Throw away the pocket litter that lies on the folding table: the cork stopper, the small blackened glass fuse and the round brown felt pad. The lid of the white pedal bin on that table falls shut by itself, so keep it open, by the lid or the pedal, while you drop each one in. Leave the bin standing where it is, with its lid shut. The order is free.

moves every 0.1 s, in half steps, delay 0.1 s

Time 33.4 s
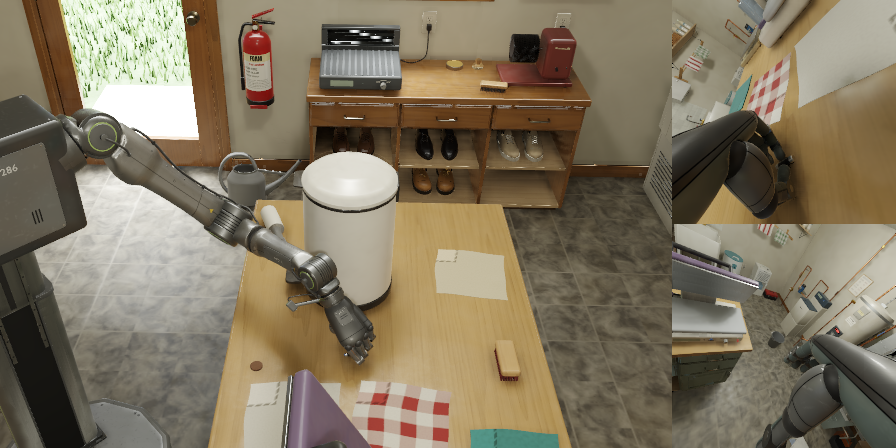C537 R330687366500600500570500429114t518487647i525624648m505625649r485625645l467623622e269701406 L514831557524595517450497587000t520457628i522430629m507448588r488452578l474453571e428780628

Lt501500499i500501500
Lt501497498i500503499m500500497r500499497l501500497
Lt502495497i501505498m500500496r500500496
Lt501495497m500500496l501499497
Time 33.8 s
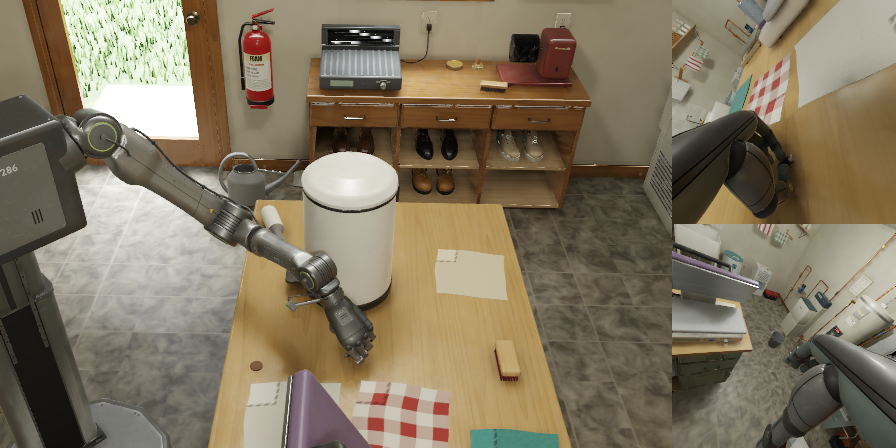C537 R330687366500600500570500429114t518487647i525624648m505625649r485625645l467623622e269701406 L514831557524595517450497587000t520456628i522431628m507448587r488452578l475453570e428780628

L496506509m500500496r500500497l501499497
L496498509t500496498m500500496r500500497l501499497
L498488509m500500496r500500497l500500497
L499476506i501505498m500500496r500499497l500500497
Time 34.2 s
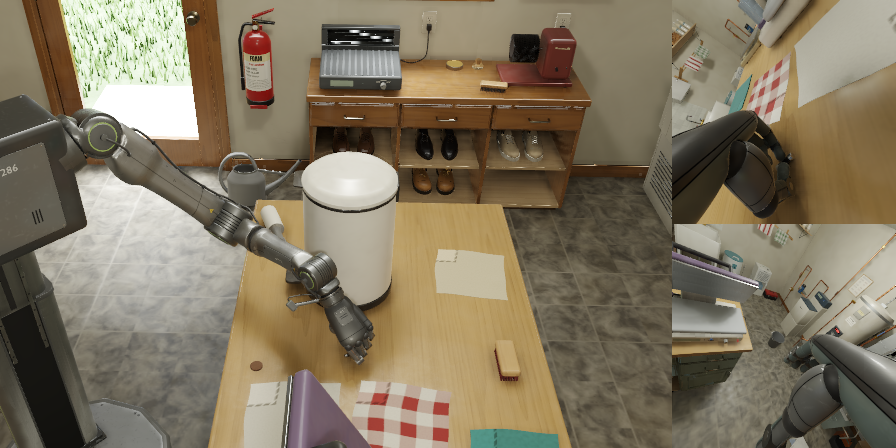C537 R330687366500600500570500429114t518487647i525624648m505625649r485625645l467623622e269701406 L514831557524596517450497587000t521454627i522431628m508448582r489452573l475452566e428780628

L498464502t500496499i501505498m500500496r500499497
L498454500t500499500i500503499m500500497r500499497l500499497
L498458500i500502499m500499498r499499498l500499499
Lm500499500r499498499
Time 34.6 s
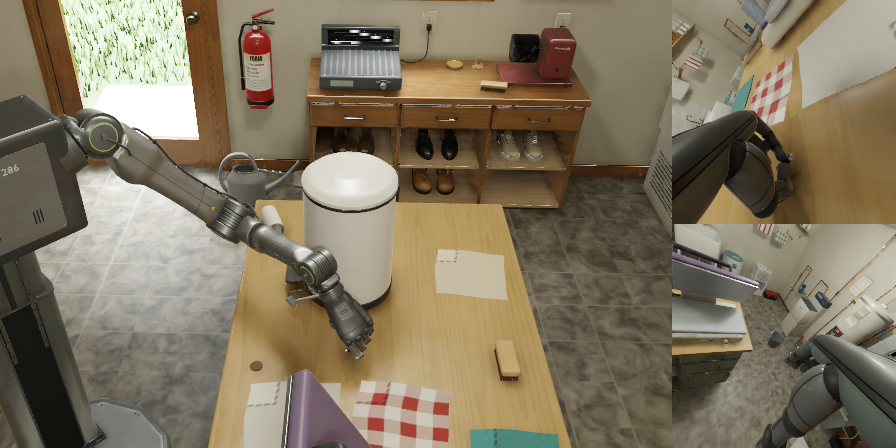C537 R331687366500600500570500429114t518487647i525624648m505625649r485625645l467623622e269701406 L514827558524595518450496587000t521455627i522432629m508448577r489451569l475452562e429779630

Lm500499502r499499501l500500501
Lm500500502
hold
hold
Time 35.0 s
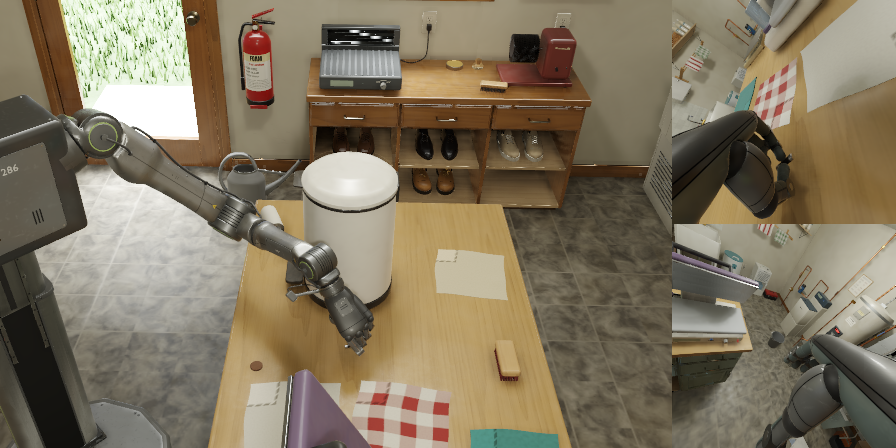C537 R330687366500600500570500429114t518487647i525624648m505625649r485625645l467623622e269701406 L514824558524595518450496587000t521455627i522432629m508447578r488450569l474451563e430778630

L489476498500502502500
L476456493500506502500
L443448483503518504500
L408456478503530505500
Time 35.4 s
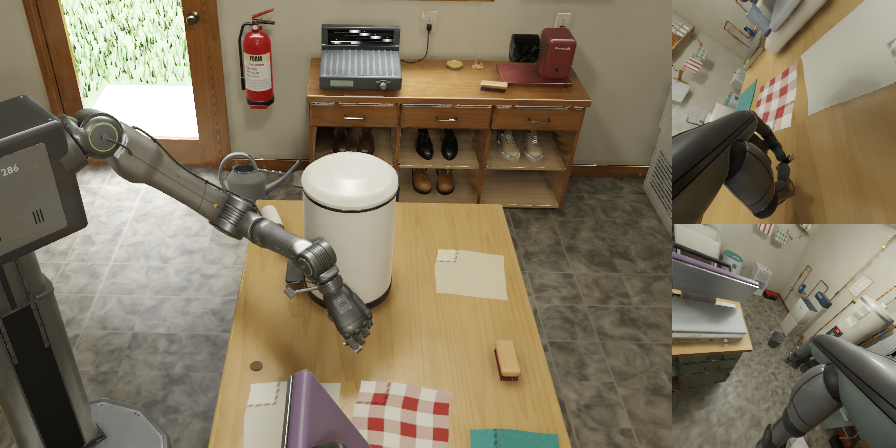C537 R330687366500600500570500429114t518487647i525624648m505625649r485625645l467623622e269701406 L512820557523596518452496587000t521455627i522432629m508447578r488450569l474451563e431777631

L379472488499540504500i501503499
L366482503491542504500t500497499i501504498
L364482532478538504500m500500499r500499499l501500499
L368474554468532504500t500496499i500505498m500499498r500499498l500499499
